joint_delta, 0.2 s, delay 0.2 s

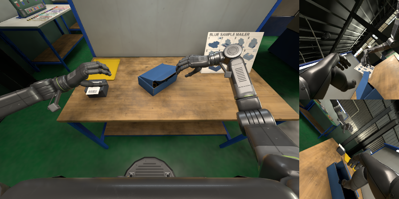R joints 52 33 -21 73 102 -86 -76, 546 -186 1050, 23 45 -86, -7 89 45, 49, tips 15 16 125, 21 80 126, 4 79 125, -13 80 122, -27 81 109. L joints 73 79 -88 110 19 41 55, 425 191 1118, 38 -78 -49, -10 49 -86, 47, tips 15 -16 124, 21 -78 125, 4 -78 125, -12 -79 122, -28 -80 109. Torso joints 342. Base. Head 0 52. Camera 73 1 1426, 61 0 -79, 0 -100 0

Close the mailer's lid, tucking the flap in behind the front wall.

R461485549461543552556485t500507499i500494499m500496499r500497500l500498500 L500500500500500500500501t500500500i500499500m500500500r500501500l500500500 B500500500
